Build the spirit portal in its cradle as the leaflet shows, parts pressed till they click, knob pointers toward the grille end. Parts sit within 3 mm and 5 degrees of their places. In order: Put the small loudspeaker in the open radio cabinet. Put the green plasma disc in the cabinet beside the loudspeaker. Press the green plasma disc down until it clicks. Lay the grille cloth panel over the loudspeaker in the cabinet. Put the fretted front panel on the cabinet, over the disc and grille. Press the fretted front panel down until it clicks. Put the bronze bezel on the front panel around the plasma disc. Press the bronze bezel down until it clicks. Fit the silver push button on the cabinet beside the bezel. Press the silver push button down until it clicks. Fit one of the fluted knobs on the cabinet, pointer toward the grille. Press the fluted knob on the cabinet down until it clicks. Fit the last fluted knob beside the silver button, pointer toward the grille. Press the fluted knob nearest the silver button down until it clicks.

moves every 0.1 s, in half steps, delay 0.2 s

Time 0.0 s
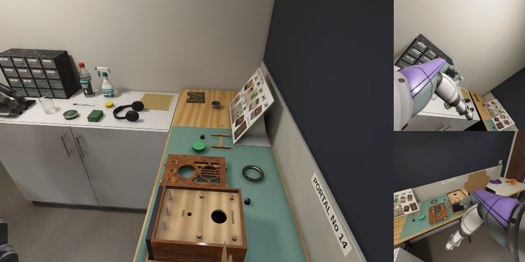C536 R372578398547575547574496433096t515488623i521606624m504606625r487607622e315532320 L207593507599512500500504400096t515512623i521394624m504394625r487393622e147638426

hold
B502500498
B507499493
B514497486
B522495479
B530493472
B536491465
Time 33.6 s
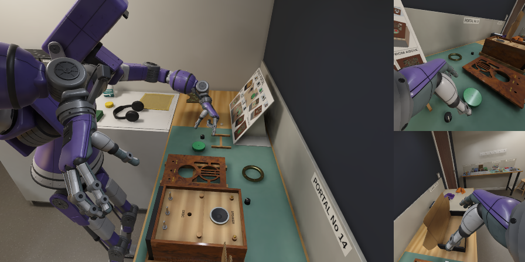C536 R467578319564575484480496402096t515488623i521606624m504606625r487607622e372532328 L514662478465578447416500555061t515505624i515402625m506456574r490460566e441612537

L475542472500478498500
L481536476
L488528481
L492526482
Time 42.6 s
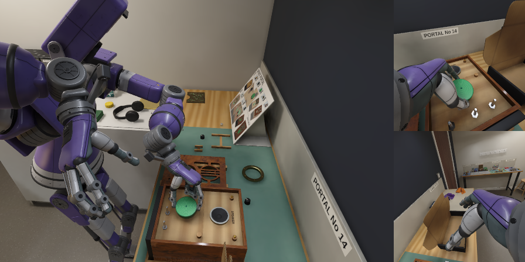C536 R467578319564575484480496402096t515488623i521606624m504606625r487607622e372532328 L495647358494589455402503519039t516490625i515417626m506455563r490457556e477610460

L493496503517524497500
L496496501508514500500
hold
hold
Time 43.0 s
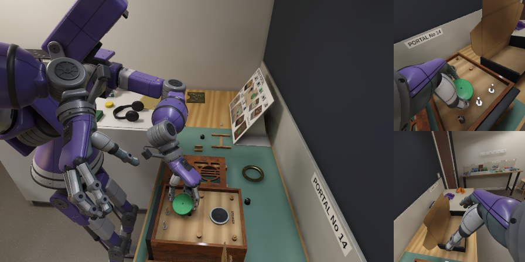C536 R467578319564575484480496402096t515488623i521606624m504606625r487607622e372532328 L493646359488595471409501540039t516490625i515417626m506455563r490457556e479603459

hold
Lt500483500i504512500r500499500
Lt500482500
hold
Lt501484500
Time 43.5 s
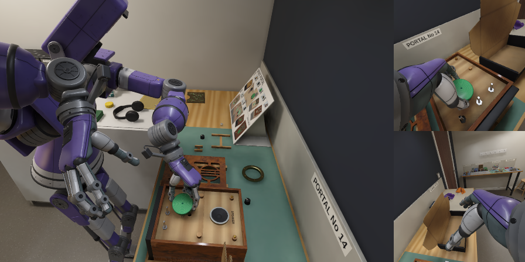C536 R467578319564575484480496402096t515488623i521606624m504606625r487607622e372532328 L493646359487595471409501541039t515491625i516417626m506455563r490457556e479603459

Lt502485500i501514499
Lt503485499
Lt503485499i501513499
hold
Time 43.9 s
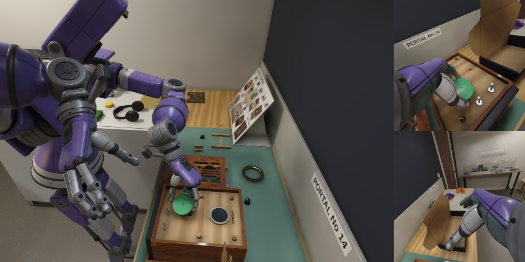C536 R467578319564575484480496402096t515488623i521606624m504606625r487607622e372532328 L493646359487595471409501541039t514489626i520415626m506455563r490457556e479603459

hold
L493504505i500513499
L481508510t501484499i501513499
L479514512i502513499
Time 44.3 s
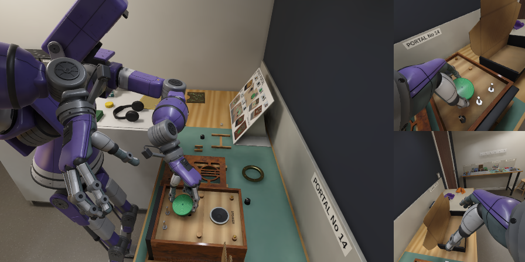C536 R467578319564575484480496402096t515488623i521606624m504606625r487607622e372532328 L493646359487595471409500541039t516489626i521415626m506455563r490457556e479603459

L487514505
L496514501t502484500
L500514500i500513500
L500516500502500500500
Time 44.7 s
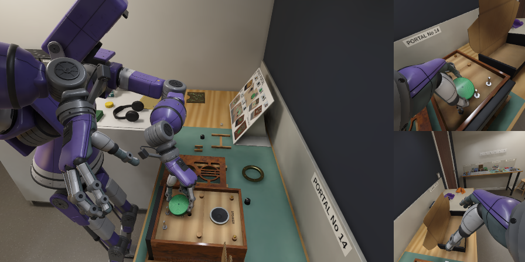C536 R467578319564575484480496402096t515488623i521606624m504606625r487607622e372532328 L490648361488595471409501541038t515488626i524415626m506455563r490457556e479605461

L500522500
L500526498
L500526498
L500524500
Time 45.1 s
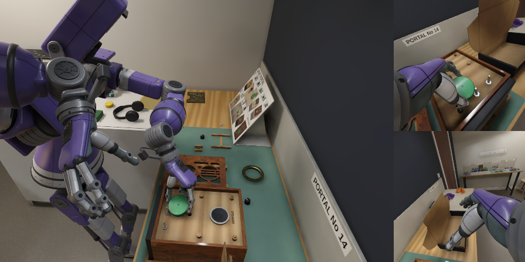C536 R467578319564575484480496402096t515488623i521606624m504606625r487607622e372532328 L490649361488595471409501541038t516488627i526414626m506455563r490457556e478606461

L500530500i499513499
L500534500i500513499
R503502496 L503502496500500500500i500513500
Li500513500
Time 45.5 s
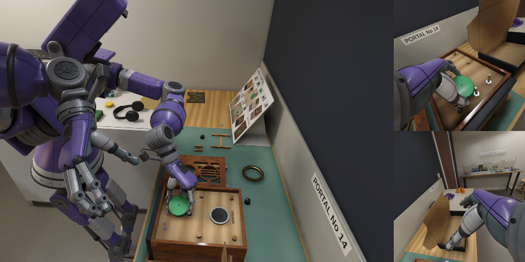C536 R467578319564575484480496402096t515488623i521606624m504606625r487607622e372532327 L490651361487595471409500542038t517488627i527414626m506455563r490457556e478606461

hold
Lt502484499i499513499
Lt504484499i499512499
hold
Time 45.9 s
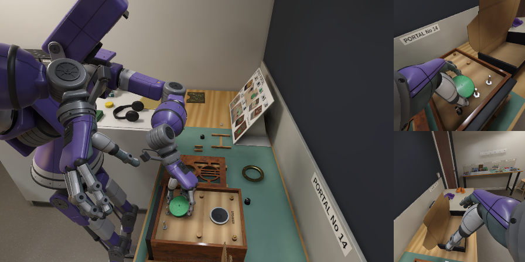C536 R467578318564575484480496402096t515488623i521606624m504606625r487607622e372532327 L490650360486595471409500542037t515487627i530415626m506455563r490457556e478607461

L500508500i499513500
L500514500
L498520500t504483500
L498526500
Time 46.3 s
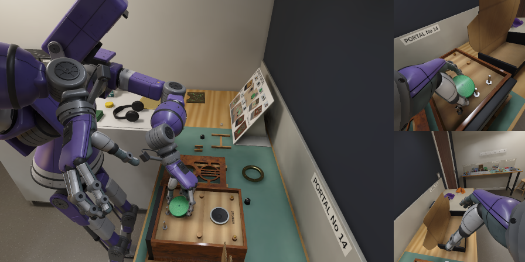C536 R467578319564575484480496402096t515488623i521606624m504606625r487607622e372532328 L490650361487595471409500541037t516487627i532414626m506455563r490457556e478607461

L498528500t499484499i499513499
Lt499484499
L501502496500500500500i499513500
Li498513500
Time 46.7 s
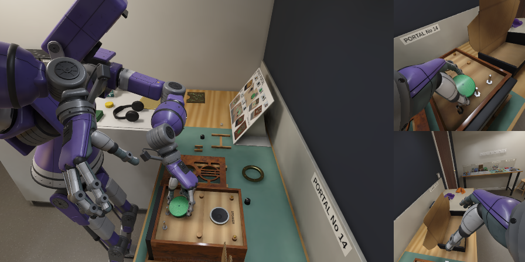C536 R467578319564575484480496402096t515488623i521606624m504606625r487607622e372532327 L490651361486594470409500542036t518486628i534414626m506455563r490457556e478607461

L503500496t500485499i498513500
Lt504485499
Lt505484499
L503504507i497512500
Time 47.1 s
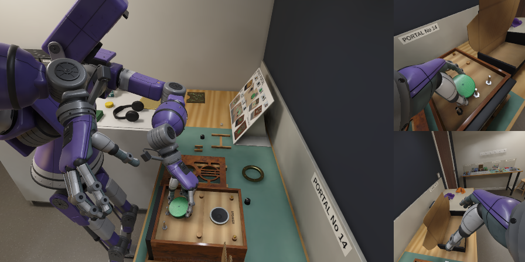C536 R467578319564575484480496402096t515488623i521606624m504606625r487607622e372532327 L490650360485594471409499542035t514485627i538415626m506455563r490457556e478607461

L508510522t505484500
L508516528
L506520522t500485499i496514500
L502524511t495485499
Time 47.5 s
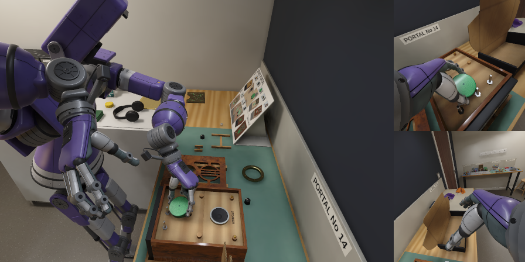C536 R467578318564575484480496402096t515488623i521606624m504606625r487607622e372532328 L491651362486594470409499542035t519485628i540414626m506455563r490457556e478607463

L500500498500500500500t492486499i496515500
Lt492484499i497514500
Lt495484499i497513500
Lt503484499
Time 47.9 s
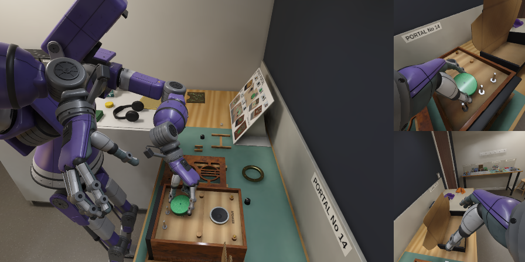C536 R467578319564575484480496402096t515488623i521606624m504606625r487607622e372532327 L491651364485594470409499542035t522485628i542413625m506455563r490457556e478608465

Lt504484499
Lt505484499
L502510502t505484499
L500518500t505483499i494511501
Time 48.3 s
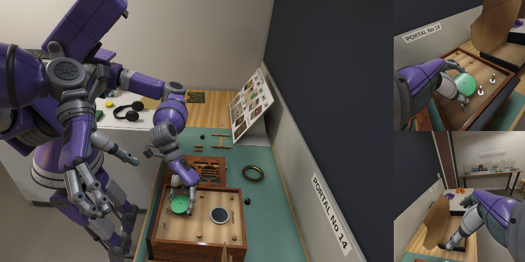C536 R467578319564575484480496402096t515488623i521606624m504606625r487607622e372532328 L491650364485594470409499541033t518483628i544414625m506455563r490457556e478608465

L500524500t505483499
L498528498
Lt496483499i497512500
L503502496500500500500t494483499
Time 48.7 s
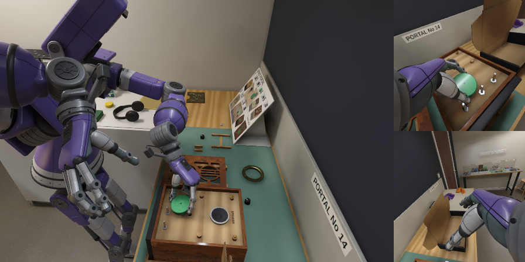C536 R467578319564575484480496402096t515488623i521606624m504606625r487607622e372532328 L492651364485594469409499542034t521483628i543414625m506455563r490457556e478608465

hold
Lt496485499
L500504502t502484499
Lt503484499i494511501
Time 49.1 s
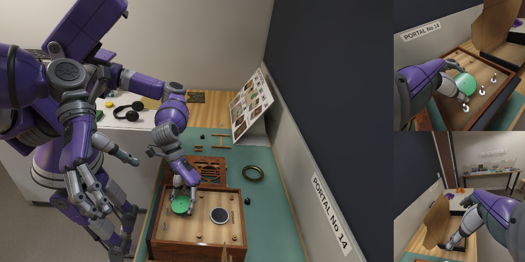C536 R467578318564575484480496402096t515488623i521606624m504606625r487607622e372532327 L492651364483594469409497542032t517482628i545414624m506455563r490457556e478609465

Lt504485499i494511501
L501508506
L501514516t503484499
L500518518
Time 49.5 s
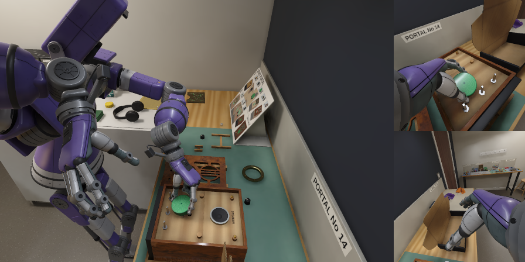C536 R467578319564575484480496402096t515488623i521606624m504606625r487607622e372532328 L492651364484594469409499542032t518482628i545413624m506455563r490457556e478609465

L501524513t499485499i494514501
L500500500500500500500t494487499
Lt492485499i496513501
Lt495485499
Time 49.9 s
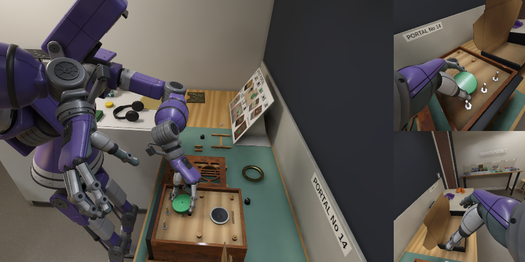C536 R467578319564575484480496402096t515488623i521606624m504606625r487607622e372532327 L492651366484593468409499542032t525480628i546410624m506455563r490457556e478609468

Lt502485499i496510501
Lt504485499
Lt505486499i494511501
L502508500
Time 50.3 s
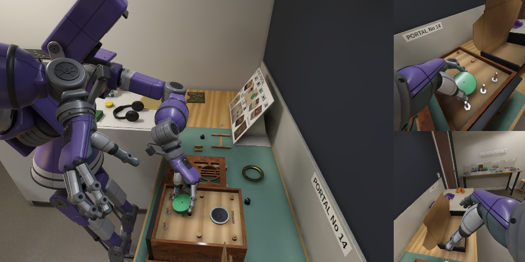C536 R467578319564575484480496402096t515488623i521606624m504606625r487607622e372532327 L492651366484594469409499542031t517479628i547411624m506455563r490457556e478609467

L502516500i494512502
L500522500t505484499i494511502
L500526498
L498526498t496483498i496512501
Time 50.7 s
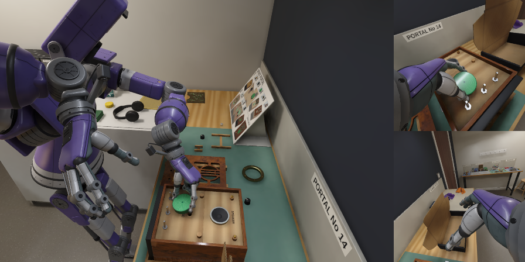C536 R467578319564575484480496402096t515488623i521606624m504606625r487607622e372532328 L492651366484594468409499542031t520479628i546411624m506455563r490457556e478609468

hold
L502502498500500500500
hold
hold
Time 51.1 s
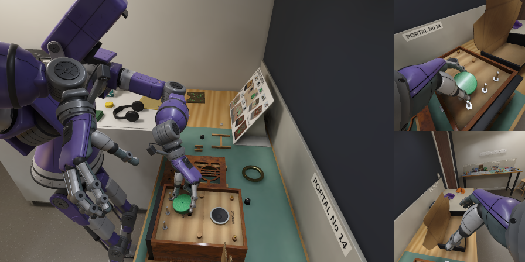C536 R467578319564575484480496402096t515488623i521606624m504606625r487607622e372532327 L492651366483593468409498542031t521479628i546410624m506455563r490457556e478610468

Lt501484498
Li495511501
Lt502483498
hold
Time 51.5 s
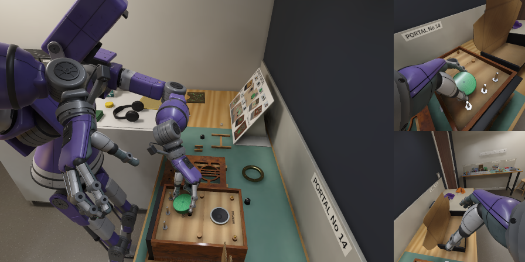C536 R467578319564575484480496402096t515488623i521606624m504606625r487607622e372532328 L492651366483593468409498542030t518478628i547411624m506455563r490457556e478610468

hold
hold
hold
hold
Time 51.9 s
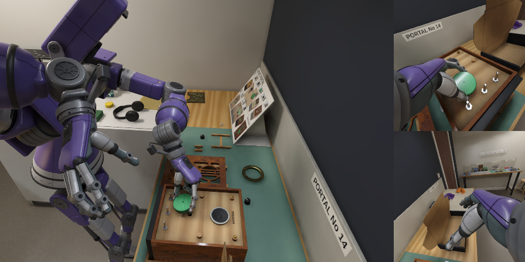C536 R467578319564575484480496402096t515488623i521606624m504606625r487607622e372532328 L492651366483593468409498542030t518478628i547411624m506455563r490457556e478610468

L503504496501508494500t498500500i482521502m500501510r500503509
L503504495500518492500t499484496i474536497m500501508r500503507
L504502493500526490500t500462488i476551488m500500503r500501502
L501502494500528488500t502455487m500500497
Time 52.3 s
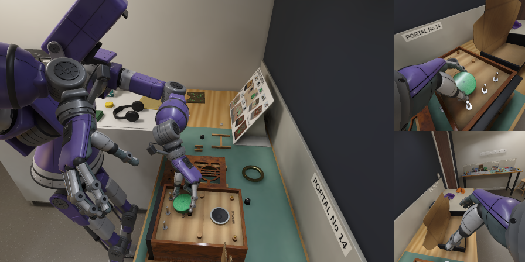C536 R467578319564575484480496402096t515488623i521606624m504606625r487607622e372532328 L493650366483593468410499544030t518479628i544411624m506456565r490458558e478610468

L503504496499528487500t501455486
L505504495499528485500t503462490i485539490m500500497r500499497
L507506495499530485500t506467492i483535492m500500497e503486507
L508506493499530487500t508472495i486533493m500500497r500499497
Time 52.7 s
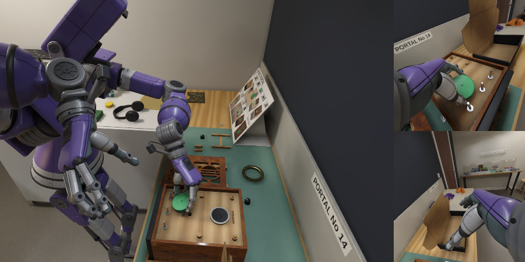C536 R467578319564575484480496402096t515488623i521606624m504606625r487607622e372532327 L492649364485594471420506560031t510484627i537418626m506456567r490459560e479608469

L507504495499528487500t503476497i493531494m500499498
L505504495499528487500t499481498i496524496m500499498r500499498
L505504495498524489500t495488499i497517498
L507504497500516492500t492494499i498512499
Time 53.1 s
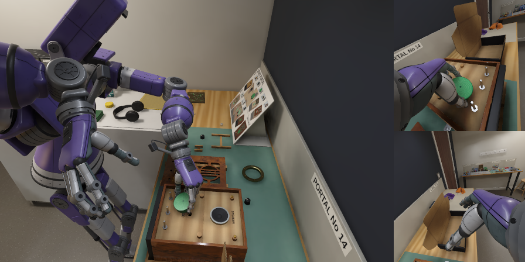C536 R467578319564575484480496402096t515488623i521606624m504606625r487607622e372532327 L493649363487596474435512575037t512489627i523417627m506456564r490457556e479605469

L504504499499508496500t495499499i497507499
L504506501t498503500i497503500
Lt502505500i498500500
Lt503506500i498498500m500500501r500500501
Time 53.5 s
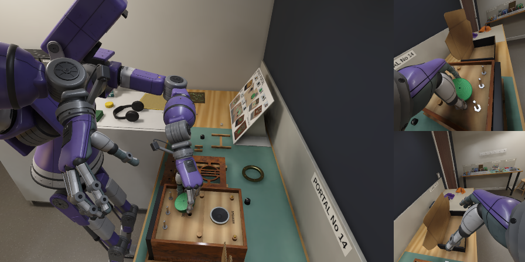C536 R467578319564575484480496402096t515488623i521606624m504606625r487607622e372532327 L493649362489596475445515582040t508492626i519418626m506455563r490457555e480603469

Lt506503499i498501499m500500502r500501502
Lt505504499i498500500m500500503r500501503
Lt504501499i499502500m500501504r500502504
L502502502t503491500i500511499
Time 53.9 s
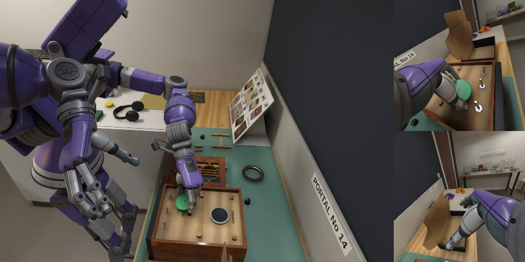C536 R467578319564575484480496402096t515488623i521606624m504606625r487607622e372532327 L494649362489596475446515582043t510494626i516417626m506455563r490457556e480603469

L504500503t503480499i502522497m500500501r500500501
Lt503475498i503525495m500499498r500499498
L502500500t502472497i503527494
Lt501471496i502527494m500500497r500499497
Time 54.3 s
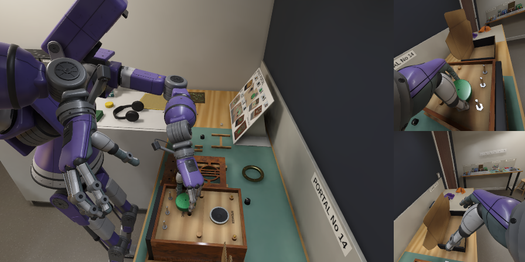C536 R467578319564575484480496402096t515488623i521606624m504606625r487607622e372532327 L494649362489596475446515583041t514494625i515420625m506456567r490459560e480603470

Lm500500498
hold
hold
hold
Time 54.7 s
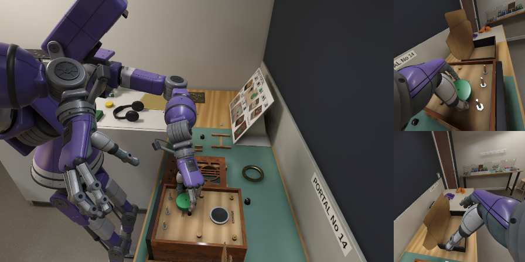C536 R467578319564575484480496402096t515488623i521606624m504606625r487607622e372532327 L494649362489596475445516582040t514493625i515421625m506456564r490457557e480604470

L501492496
L504486493502500500500
L505488485505500503500
L506496479507500504500
L508500473507500504500
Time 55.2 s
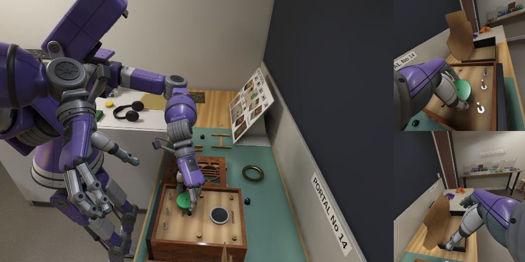C536 R467578319564575484480496402096t515488623i521606624m504606625r487607622e372532327 L495647361489596475445515582040t513493625i515421625m506455563r490457556e480603469

L510502473507500504500
L509502475507500504500
L507500477507500504500
L503500484
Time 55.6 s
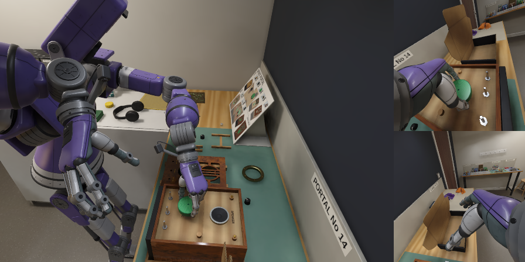C536 R467578319564575484480496402096t515488623i521606624m504606625r487607622e372532327 L497647356486597481445508583040t513493625i515421625m506455563r490457556e479601461

hold
hold
hold
hold
